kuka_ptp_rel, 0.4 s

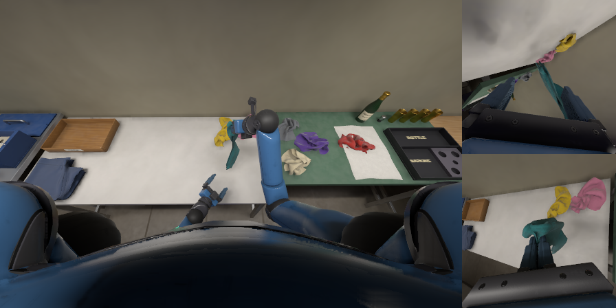R joints -18 15 127 14 -103 -168, 529 -16 418, 50 41 -76, 32 -91 -28, 7. L joints -25 -30 96 155 -6 165, 380 65 140, 84 -44 -32, 54 60 60, 94. Torso joints 841. Base. Head 0 60. Camera 97 0 950, 50 0 -87, 0 -100 0

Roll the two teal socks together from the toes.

R: PTP_REL {A1 0.02, A2 0.02, A3 -0.05, A4 0.02, A5 0.02, A6 -0.01}
L: PTP_REL {A1 -0.14, A2 1.71, A3 -1.98, A4 2.08, A5 -0.18, A6 -2.03}
L: GRIP(94.0)
